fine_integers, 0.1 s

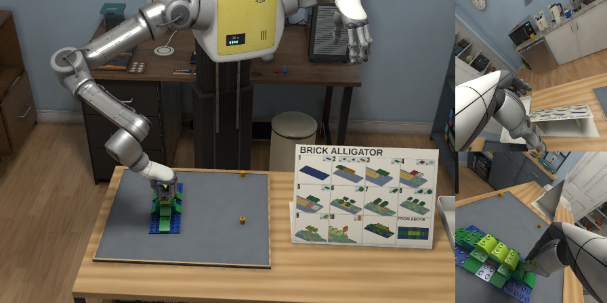R 482 -416 99, 0 -1 -100, 33 94 -1, 0, tips 17 43 135, 18 56 136, 7 47 80, -11 44 71. L 578 96 552, 0 0 -100, -100 0 0, 104, tips 9 10 133, 25 -112 135, 6 -113 135, -11 -113 131. Base. Camera 1781 -711 1222, -76 29 -58, 36 93 1
48188,-41630,9865,5267,30960,-97,0,1720,4290,13497,1833,5633,13594,717,4683,7993,-1070,4370,7092,57763,9626,55218,22224,-22198,-37,10370,877,991,13309,2491,-11246,13485,648,-11256,13531,-1138,-11314,13133,0,0,0

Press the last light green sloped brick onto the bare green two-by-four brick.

48230,-41652,9230,5266,30963,-98,0,1771,5140,13188,1928,4641,13246,717,4683,7693,-1070,4370,6842,57785,9622,55198,22220,-22195,-48,10370,877,991,13309,2491,-11246,13485,648,-11256,13531,-1138,-11314,13133,0,0,-3
